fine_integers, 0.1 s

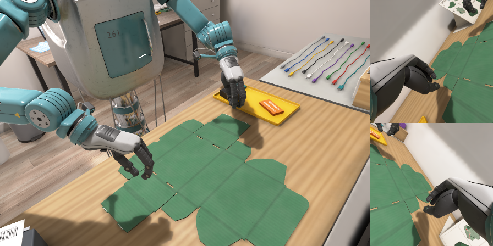R 543 -287 130, 21 12 -97, 84 48 24, 13, tips 15 33 124, 21 61 125, 4 61 125. L 545 72 131, 21 -12 -97, -84 49 -25, 14, tips 15 -33 125, 21 -61 125, 4 -61 125. Base. Camera 901 -465 537, -59 54 -60, 72 69 -8
54305,-28709,13016,15096,25926,3214,1336,1478,3283,12404,2086,6113,12514,414,6126,12508,54460,7170,13057,-14953,26006,-3265,1358,1543,-3273,12462,2077,-6127,12518,418,-6135,12547,0,0,0

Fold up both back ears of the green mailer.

57702,-28447,9980,15115,25932,3205,1458,1477,3177,12411,2079,6155,12492,416,6165,12522,57913,6975,10030,-14962,26012,-3265,1422,1554,-3224,12474,2076,-6156,12526,420,-6160,12557,-5,2,1
